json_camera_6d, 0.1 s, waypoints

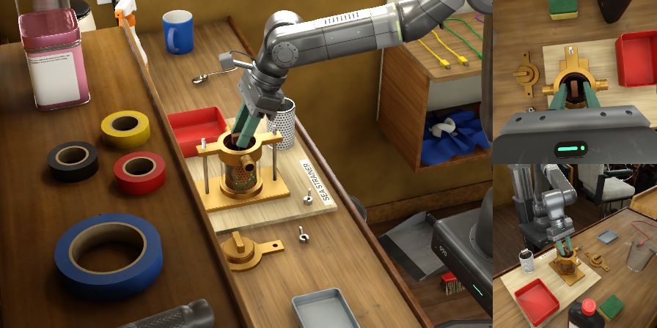R -12 -56 1609, -37 81 46, -26 -57 78, 32. Base. Camera 1959, -3 -80 -59
{"arm": {"position": [-0.012, -0.056, 1.609], "rotation": [-0.891, -0.168, -0.421, -0.263, -0.566, 0.781], "gripper": 0.032}, "base": [0.000, 0.000, 0.000]}

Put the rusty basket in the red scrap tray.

{"arm": {"position": [-0.011, -0.056, 1.609], "rotation": [-0.890, -0.159, -0.428, -0.274, -0.564, 0.779], "gripper": 0.000}, "base": [0.000, 0.000, 0.000]}
